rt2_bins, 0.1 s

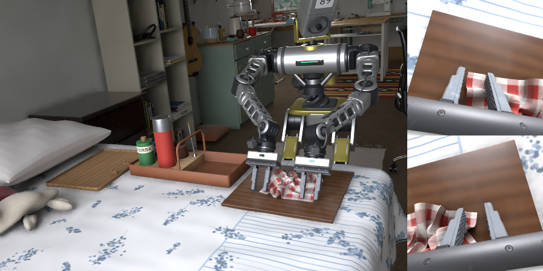R 673 -68 28, 56 -4 -83, -7 -100 0, 31. L 698 104 28, 55 -4 -83, -6 -100 0, 33. Base. Camera 1878 351 641, -85 -43 -30, -42 90 -11

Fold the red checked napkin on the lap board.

0 128 128 128 128 128 129 194 128 128 128 129 128 128 189 128 128 128
